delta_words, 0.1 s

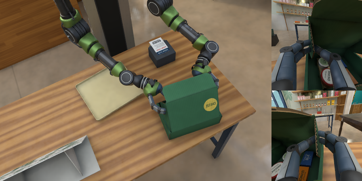R 33 973 509, 46 7 -89, -89 0 -46, 0, tips 0 -5 140, 12 10 145, -12 11 147. L 232 985 592, 14 7 -99, -99 0 -14, 0, tips 0 -5 141, 12 -23 146, -12 -21 146. Base. Camera 1141, -9 84 53, 99 10 0

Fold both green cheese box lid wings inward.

R left 7 down 39 away 22 tipnear 3 cw 4 tipright 1 open 1t500510495i500486493m500484492 L left 5 down 42 away 16 tipnear 3 ccw 4t500486490i500517495m500513495 B500500500
